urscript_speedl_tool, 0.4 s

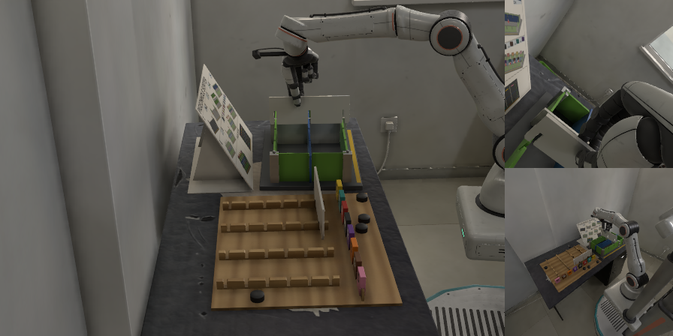R 114 735 2014, 12 99 6, 4 -7 100, 0, tips 21 55 176, 33 76 178, 8 76 177, -14 61 80, -31 59 72. Base. Camera 941, -1 43 90, 100 3 0

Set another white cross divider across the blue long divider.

speedl(in_tool([0.006, -0.004, 0.037, 0.00, 0.03, -0.02]), a=5)
rq_move(255)
set_thumb([0.000, 0.000, 0.000])
set_index([0.000, 0.000, 0.000])
set_middle([0.000, 0.000, 0.000])
set_ring([0.000, 0.000, 0.000])
set_little([0.000, 0.000, 0.000])
set_base([0.000, 0.000, 0.000])
